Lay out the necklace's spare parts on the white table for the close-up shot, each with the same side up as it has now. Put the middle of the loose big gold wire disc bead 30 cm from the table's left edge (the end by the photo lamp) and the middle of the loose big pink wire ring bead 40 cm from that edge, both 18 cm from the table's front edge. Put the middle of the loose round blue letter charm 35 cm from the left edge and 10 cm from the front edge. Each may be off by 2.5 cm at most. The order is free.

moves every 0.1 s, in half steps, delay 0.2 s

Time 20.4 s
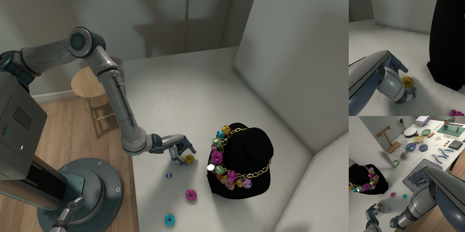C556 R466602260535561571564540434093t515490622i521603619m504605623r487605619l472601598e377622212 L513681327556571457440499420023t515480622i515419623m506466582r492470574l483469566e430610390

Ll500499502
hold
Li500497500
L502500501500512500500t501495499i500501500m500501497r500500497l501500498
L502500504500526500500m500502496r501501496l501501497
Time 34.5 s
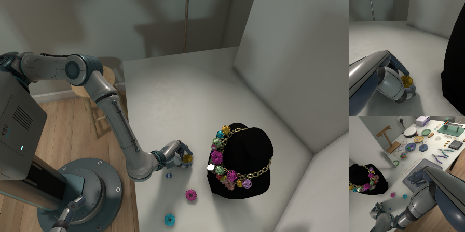C556 R466602260535561571564540434093t515490622i521603619m504605623r487605619l472601598e377622212 L514686328570570488485499401011t515475621i516432623m506465583r492470575l483469567e430617369

Lt500495499i501505499m500500498r500500497
L500500500t500494499l501499500
L500498500
L500496500
L500494500
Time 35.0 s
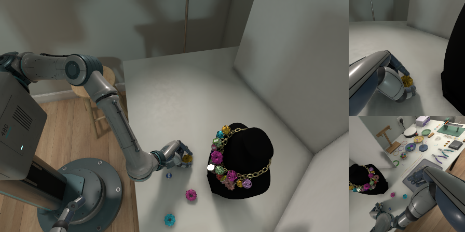C556 R466602260535561571564540434093t515490622i521603619m504605623r487605619l472601598e377622212 L514686328570570488485499401010t515475622i516433623m506466579r492470571l482469563e430617369

L500490500
L500486500
L500486500
L500488500
L500492500
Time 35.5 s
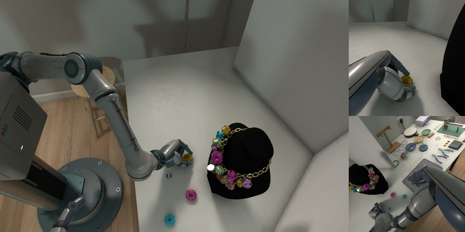C556 R466602260535561571564540434093t515490622i521603619m504605623r487605619l472601598e377622212 L514683328570570488485499401010t515474622i516433623m506466579r492470571l483469563e430615370

hold
hold
L490496497
L477490498500502500500
L468486511
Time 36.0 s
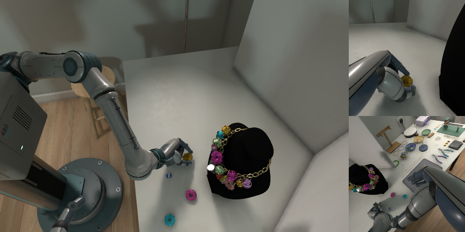C556 R466602260535561571564540434093t515490622i521603619m504605623r487605619l472601598e377622212 L514682328570570488485499401010t515474622i516433623m506466579r492470571l483469563e429614370

L463486528500502497500
L467490553500504497500
L475494578501506496500
L480498591499506494500
L483500596498506496500
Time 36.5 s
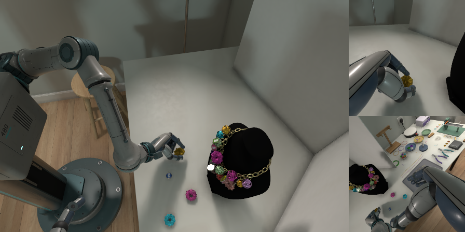C556 R466602260535561571564540434093t515490622i521603619m504605623r487605619l472601598e377622212 L505679334571569486482499402010t515474622i516433623m506466579r492470571l483469563e428606378

L484502602500506497500
L484502602500508497500t501494499i500506500m500500499r500500498
L485500597500506500500t501495499
L485498597502506504500t501494499l501500500
L485498597503506507500
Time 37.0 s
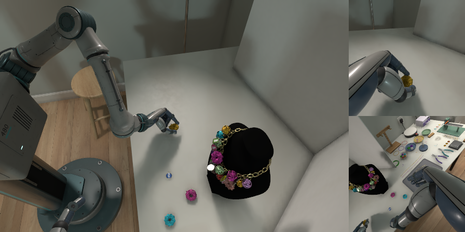C556 R466602260535561571564540434093t515490622i521603619m504605623r487605619l472601598e377622212 L500678360573566480475499403010t515474622i516433623m506466579r492470571l483469563e423598402

L485500597503506507500
L488504590501506506500
L489510578501504506500
L490518559502504504500e471516548
L493526541
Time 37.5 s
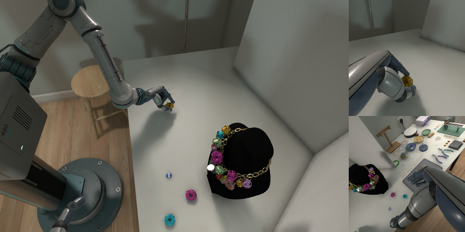C556 R466602260535561571564540434093t515490622i521603619m504605623r487605619l472601598e377622212 L496679386568569477469499405010t515475622i515434623m506466578r492470570l483469562e411596424

L497526522
L500522507
L501512498500500500500
L501506498
L500502500t500494498i501504499r500500499l500500501
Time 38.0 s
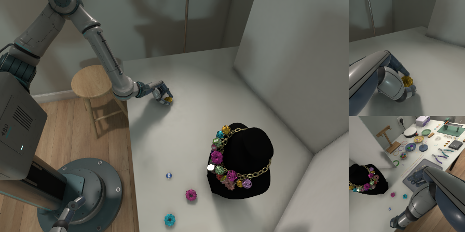C556 R466602260535561571564540434093t515490622i521603619m504605623r487605619l472601598e377622212 L494685396567571476468499405010t515475622i515434623m506466578r492470570l483469562e407600431

hold
hold
Lt500496499i500502500
Lt499504501i499492500m500500502r499500500
Lt499517503i499482500m500499504r499500502l501499502
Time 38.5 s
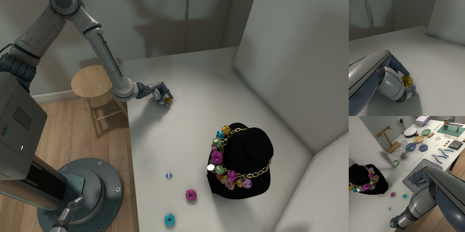C556 R466602260535561571564540434093t515490622i521603619m504605623r487605619l472601598e377622212 L495686396566571476467499405010t515475622i516434623m506466578r492470570l482469563e408600431

Lt500529501i500470497m500499506r500500504l501500504
Lt500530499i500476497m500498507r500500505l500500505
Li501485497r500499504l500500505
Lt500510498i501490497r500499503l500499502
Ll500499502
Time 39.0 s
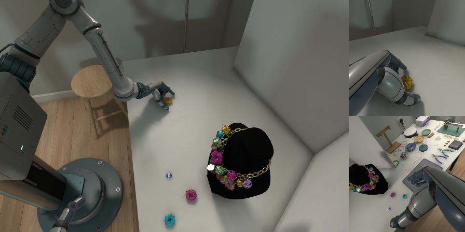C556 R466602260535561571564540434093t515490622i521603619m504605623r487605619l472601598e377622212 L495685396567571476467499405049t515500624i515407621m507465584r492470574l483469566e408600431

Ll500499502
hold
Ll500499502
L500494500t500487500i499512499
L500484500i499511503
L502472494t500489500i499512502
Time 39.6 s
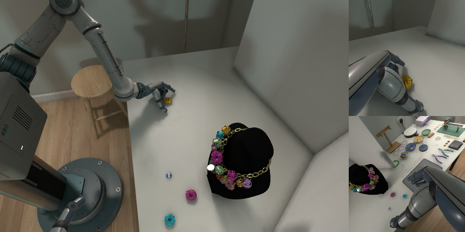C556 R466602260535561571564540434093t515490622i521603619m504605623r487605619l472601598e377622212 L495686396566571476468499405064t515509622i516397618m506464587r492469578l482468570e408600431

L502460484500502500500t500492495i500513492
L505456465498506499500t500489486i501513484
L510460441498508496500
L513474419499510494500t500493491i501502493
L514486407499512494500t500498498
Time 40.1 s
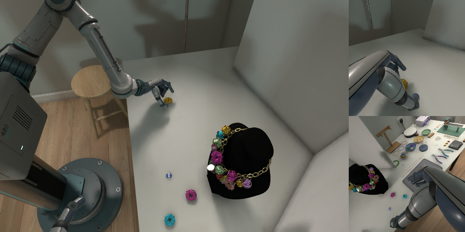C556 R466602260535561571564540434093t515490622i521603619m504605623r487605619l472601598e377622212 L495677392566570474466499406036t515491617i515418614m506464587r492469578l482468570e406596430

L515494403498514496500t500497499i500504499m500501498r500500498l501500499
L514498400498514496500t500498498i500501499m499500500r499500500l500500501
L514500400497514493500t500498500i500503500m500500499r500500499l501500500
L514500400497514493500t501499499i500499500m500499501r500500501l500500501
L514500400500514497500
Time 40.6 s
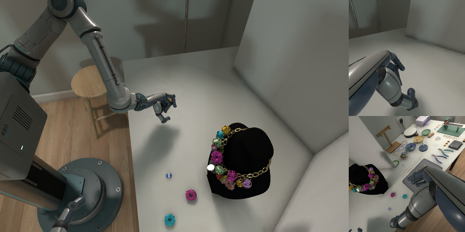C556 R466602260535561571564540434093t515490622i521603619m504605623r487605619l472601598e377622212 L499673366566567466455499411026t515484608i516422605m506464586r492469577l482468570e415595417

L516500398505512503500
L516498398505510506500
L515498396506512509500
L514500400506512509500
L516498401507510507500
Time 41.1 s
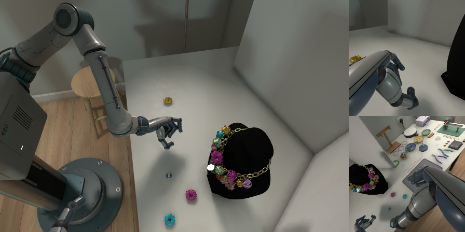C556 R466602260535561571564540434093t515490622i521603619m504605623r487605619l472601598e377622212 L503673338562568460445501416026t516483607i516421606m506464587r492469578l482468570e423597398

L516500401507510507500
L517502399505512506500
L520510406505512506500
L523522416505510506500
L525530434504508505500
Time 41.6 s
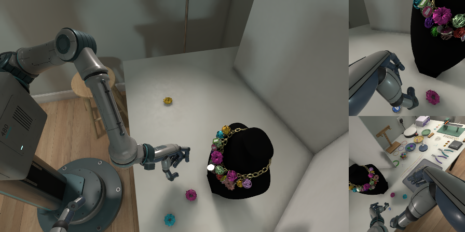C556 R466602260535561571564540434093t515490622i521603619m504605623r487605619l472601598e377622212 L508673310552575459437501422026t516483607i516421606m506464587r492469578l482468570e427604377

L523538457
L519536479
L515528493
L510518500
hold
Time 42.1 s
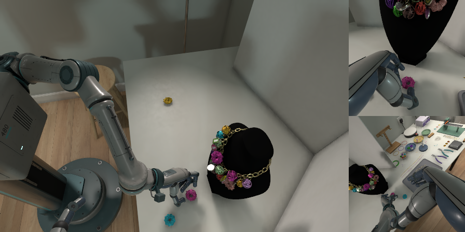C556 R466602260535561571564540434093t515490622i521603619m504605623r487605619l472601598e377622212 L514682294546578459433501426026t516483607i516421606m506464587r492469578l482468570e428617362

hold
hold
L502502501
L503506502503502500500
L502510504
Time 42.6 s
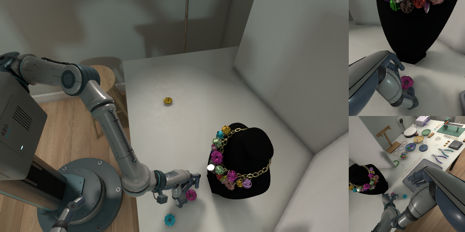C556 R466602260535561571564540434093t515490622i521603619m504605623r487605619l472601598e377622212 L515684294547578458433501426026t516483607i516421606m506464587r492469578l482468570e428620362

L500512503500500500500
L500512500
L500512500
L500512500
L500510500
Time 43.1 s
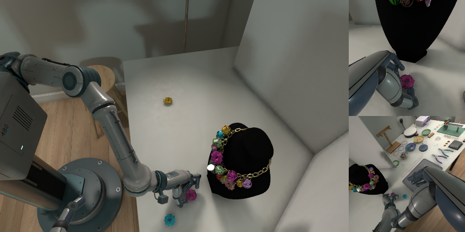C556 R466602260535561571564540434093t515490622i521603619m504605623r487605619l472601598e377622212 L515687294546578459432502427026t516483607i516421606m506464587r492469578l482468570e428621361

L500510500
L500510500
L500500500
hold
Ll500499501
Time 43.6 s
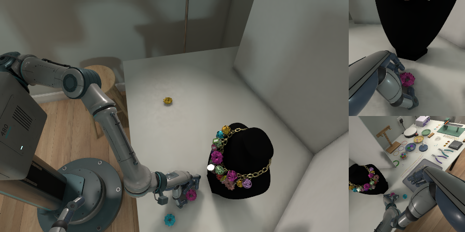C556 R466602260535561571564540434093t515490622i521603619m504605623r487605619l472601598e377622212 L515689295546579459432502427026t516483607i516421606m506464587r492469578l482468570e428623361

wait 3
Lt500497498i500503499
Lt500496498i500504500
Lt501496498i501505500
Lt501496498i501505500
Lt501496499i501505500
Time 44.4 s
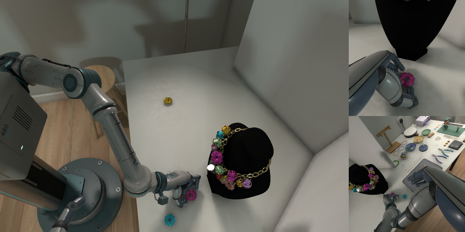C556 R466602260535561571564540434093t515490622i521603619m504605623r487605619l472601598e377622212 L515689294546579459432502426022t516481606i516423605m506464587r492469579l482467571e428622361

Lt500495499i500505500
Lt500495500i500505500
Lt500499500i500501499r500500499
Lt500497499i501504498m500501498r500501497l501501498
Lt500496498i501505497m500502496r500501496l501501496
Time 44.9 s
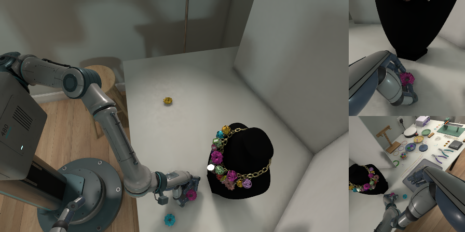C556 R466602260535561571564540434093t515490622i521603619m504605623r487605619l472601598e377622212 L515689294546579459432502426014t517476604i517429606m506464587r492469579l482467571e428622361

Lt500497499i500503499m500502496r500501496
Lm500502496r500501496l502501496
Lm500502496r500501496l501501496
Lt500496499i501505499m500501496r500501496
Lt500495498m500501496r500501496l501501496
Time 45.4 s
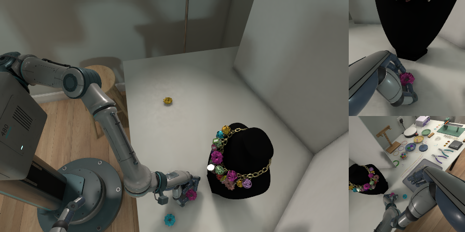C556 R466602260535561571564540434093t515490622i521603619m504605623r487605619l472601598e377622212 L515688294546578459432502427012t517475604i517430605m506466582r492470575l483469567e428622361

Li501506498m500501496r500501496l501500496
Lm500501496r500501496
L500500500m500501496r500501496l501500497
L500498500m500501496r500501496l500500498
L501496498t499497499i500505498m500500496r500500496l500500498
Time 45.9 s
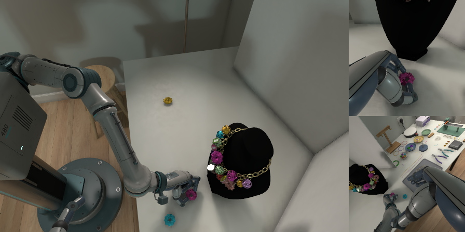C556 R466602260535561571564540434093t515490622i521603619m504605623r487605619l472601598e377622212 L515688294547578459432502427011t518475604i518430605m506468576r492472569l484469560e428622361

L501492498t499499500i500503499m500499498r500499498l500499500
L500488500m500499502l500499503
L500484500m500499504r499499501l500500504
L500484500m500499504r499499502l500500504
L500490500
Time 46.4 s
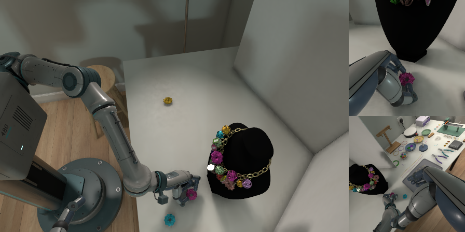C556 R466602260535561571564540434093t515490622i521603619m504605623r487605619l472601598e377622212 L515686294546578459432502426011t517475604i517430605m507467573r492471566l483469559e428621361

hold
Lt500498499m500500502l501500502
hold
hold
L492494501
L482484505
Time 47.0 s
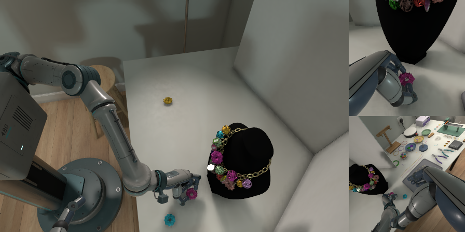C556 R466602260535561571564540434093t515490622i521603619m504605623r487605619l472601598e377622212 L515685294546578459432502427011t517475604i517430605m507467577r492470569l483469562e428620362

L475478522498498499500
L473482542498496496500
L477488567495496494500r500500499
L480494587491494491500t501497499i501505498m500500499r500500498
L483498596491494491500m500500498r500500497l501500499
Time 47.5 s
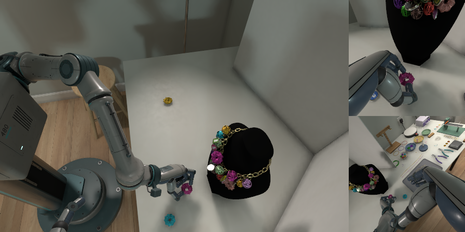C556 R466602260535561571564540434093t515490622i521603619m504605623r487605619l472601598e377622212 L510681299548577459433502426011t517475604i517430605m507467577r492470569l483469562e428613367

L483502603491494491500t500496499i501506498m500501496r500500496l501500498
L483502603491492491500m500501496l501500497
L484502606493492493500t500495498m500501496r500500496
L485500607498492499500i501506497m500500497r500500496l500500498
L486500603505494506500t500494498i501507497m500500497
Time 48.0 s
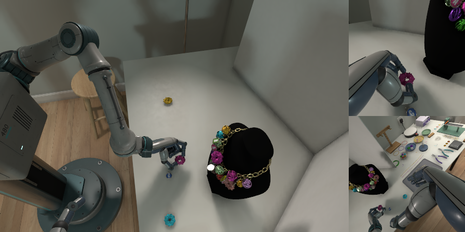C556 R466602260535561571564540434093t515490622i521603619m504605623r487605619l472601598e377622212 L505680325557569455438501422011t517475604i517430605m507468574r492471567l483469559e427602389

L486500603509494511500
L487500601509492511500
L487504594507492510500
L489510585507494510500t500495499e475496553
L491520567506496509500t500497499i501505498
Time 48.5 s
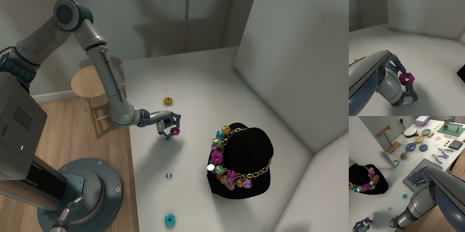C556 R466602260535561571564540434093t515490622i521603619m504605623r487605619l472601598e377622212 L501680354557573462443501418011t517475604i517430605m507468570r492471564l483469557e420596408

L495530545505498506500m500500502l501500502
L497530525i501504499m500499504r499500501l501500504
L499526509502498501500m500499505r499500503l501500505
L499518502t499498499m500499505
L500508500r500500502l501499503
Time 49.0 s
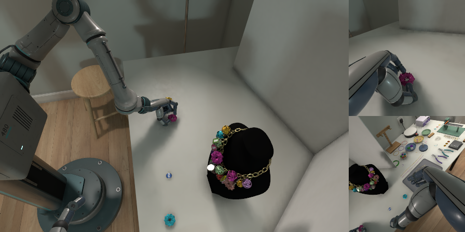C556 R466602260535561571564540434093t515490622i521603619m504605623r487605619l472601598e377622212 L499686370553578467445502416011t517475604i518430605m507468572r492471565l483469558e416597417

hold
hold
Lt500499500i500502499l500500501
Lt500499500i500501500l500501500
Lt500502500i500498500
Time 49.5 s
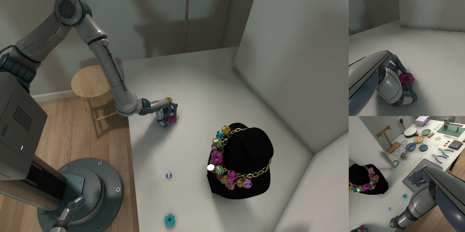C556 R466602260535561571564540434093t515490622i521603619m504605623r487605619l472601598e377622212 L499688371553578468446502416011t517475604i518430605m507467576r492471569l483469562e418598416

Lt500504501i500496500
Lt499507502i499492500m500500501r500500501l500499501
Lt499505502i499494500m500499506r500499503l500499505
Lm500498508r500500505
Lm500498507r500500505l500499506
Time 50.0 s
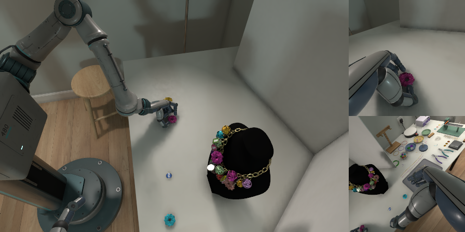C556 R466602260535561571564540434093t515490622i521603619m504605623r487605619l472601598e377622212 L499688371553578468446502416019t516480606i517425606m507467577r492471570l482470562e418598416

Lm500498505r499499503l500499505
Lr499499503
L500496500
L500486500r500499502l500499502
L501472496502502501500
L501456488505508503500
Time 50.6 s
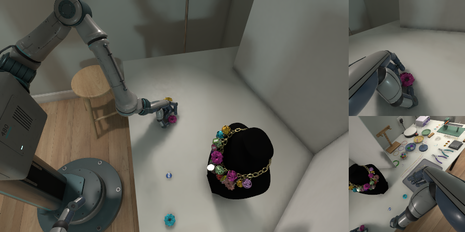C556 R466602260535561571564540434093t515490622i521603619m504605623r487605619l472601598e377622212 L499688371553578468446502416023t516482606i517423605m507464586r491469577l482468569e417598416

L500448473511516508500
L497450452516522512500
L498458430520524514500
L498472420521526515500
L498484416521526515500
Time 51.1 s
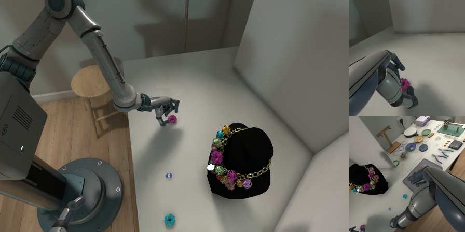C556 R466602260535561571564540434093t515490622i521603619m504605623r487605619l472601598e377622212 L498677365545583469437505422023t516482606i517423605m507464586r491469578l481468570e414591414

L498492416520526514500
L497496414520526514500
L495498413521526515500
L495502413521526515500
L497506414521526512500
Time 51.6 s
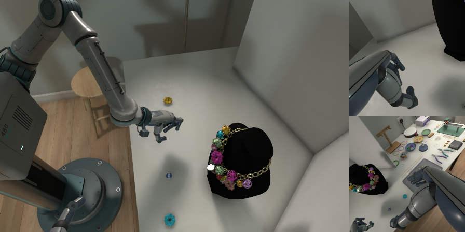C556 R466602260535561571564540434093t515490622i521603619m504605623r487605619l472601598e377622212 L497673342526594478419509441023t516482606i517423605m507464586r491469578l481468570e417588397

L497514417521526512500
L497528422520526514500
L497540432518524513500
L499548453513520509500
L498546474508514506500
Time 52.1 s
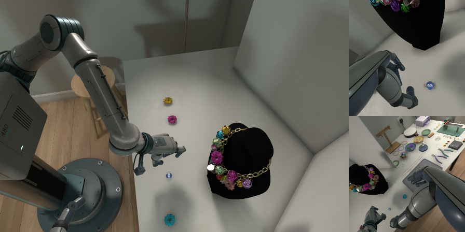C556 R466602260535561571564540434093t515490622i521603619m504605623r487605619l472601598e377622212 L495676319509599494407506465023t516482606i517423605m507464586r491469578l481468570e422594378

L500536490503506502500
L500524497
L500512500
hold
hold
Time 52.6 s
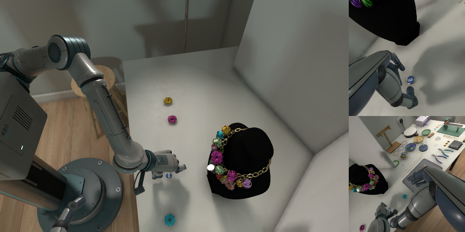C556 R466602260535561571564540434093t515490622i521603619m504605623r487605619l472601598e377622212 L495687312503600501403503475023t516482606i517423605m507464586r491469578l481468570e425602371

hold
L500500500t501499499i500501499
L500506500t500496499i500504499m500500499r500501498l501500499
L500510500t501498499i500501500m500500501r500500499l501500500
L500512500t500497499i500503499m500500499r500500498l501500499
L500510500t500501500i500500501m500500501r500500501l500500501
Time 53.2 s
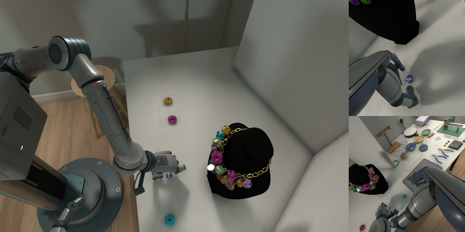C556 R466602260535561571564540434093t515490622i521603619m504605623r487605619l472601598e377622212 L495688312504600500403504475020t516480606i517425605m507464586r491469578l482468570e425602371

L500510500t500498499i500503499m500500499r500500499l501500500
L500512500t501500500i500500501m500500501r500500501l500500501
L500500500t501497499i501503499m500500499r500500498l501500500
Lt501494499i501506499m500502496r500501496l501501497
Li501507498l502501496
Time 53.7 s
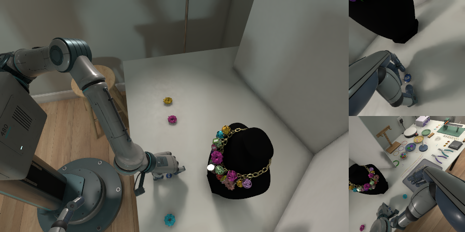C556 R466601260535561571564540434093t515490622i521603619m504605623r487605619l472601598e377622212 L495690312504600500403504475018t516478604i517426605m507464586r492469578l482468570e425603370

Lt500495499m500502496r500501496
Lm500502496r500501496l502500496
Lm500501496r500501496l501501496
Lt501499501i500502502m500497506r499499504l499498505
Lt501498501i500502502
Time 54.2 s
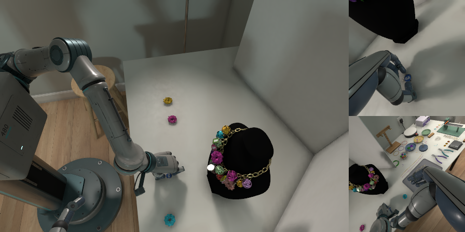C556 R466602260535561571564540434093t515490622i521603619m504605623r487605619l472601598e377622212 L495690312504600500403504475006t517471603i518433603m507467580r492470573l483469564e425603371

Lt500497500i500503501l499498507
Lt500496500i501504500
Li501505499
Lt500497500i501505499
Lt500502500i500502500
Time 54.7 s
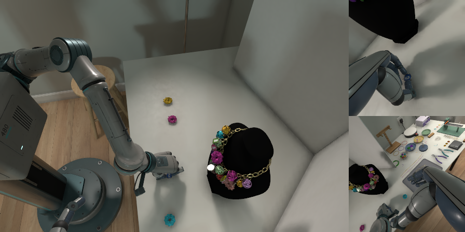C556 R466602260535561571564540434093t515490622i521603619m504605623r487605619l472601598e377622212 L495690312504600500403504475002t518468604i519437605m507464587r491469578l482468570e425603370

Lt500500499i500502499m500500499r500500499l501500500
L500502500t500497498i500504498m500502496r501501496l501501496
L500504500i500503498l502501496
Lt501495498i501504498m500502496r500501496l502501496
Lt500496498m500502496r500501496l501500496
Li501505498m500502496r500501496l501501496
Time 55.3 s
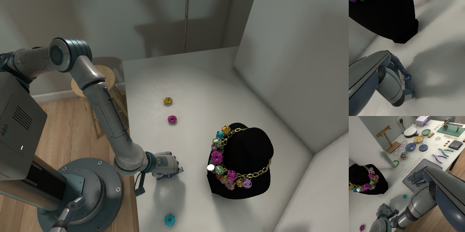C556 R466602260535561571564540434093t515490622i521603619m504605623r487605619l472601598e377622212 L495690312504600500403504475001t518468604i518439605m507465584r492469576l482469567e425603370

Lm500501496r500501496l501501496
Lm500501496r500501496l501500497
Lm500501496r500501496
hold
Lm500500497r500500496l500500499
L500502500
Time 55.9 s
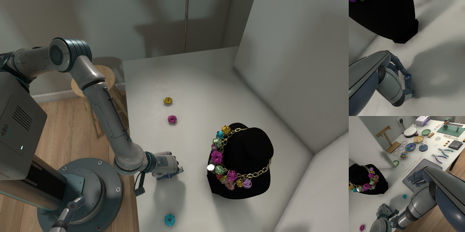C556 R466602260535561571564540434093t515490622i521603619m504605623r487605619l472601598e377622212 L495690312504600500403504475000t518467604i519438605m507468576r492471569l484469560e425603370

L500496500
L502488501m500500498r500500497
L499480504
L495476521502498501500
L488478541502496501500
L484484560500494500500
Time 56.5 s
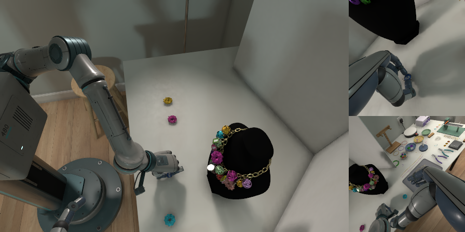C556 R466602260535561571564540434093t515490622i521603619m504605623r487605619l472601598e377622212 L495687313504600500403504475000t518467604i518438605m507468573r492471567l483469559e425602371

L481492575500494500500
L477496584500494500500
L475498590502492501500
L472500595500492503500
L472500595502492501500
